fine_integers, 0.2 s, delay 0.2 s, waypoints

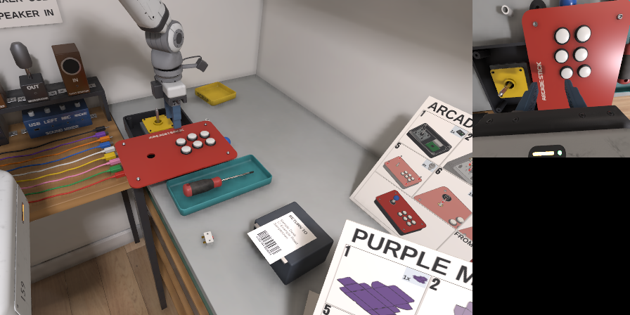R 520 338 110, 1 0 -100, 0 -100 0, 48. Base. Camera 316 -346 554, 40 66 -63, 88 -48 6
52016,33763,10999,-31404,-77,-133,4757,0,0,0

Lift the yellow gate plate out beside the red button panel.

51037,39166,12462,-31371,69,-106,4455,62,1,-1
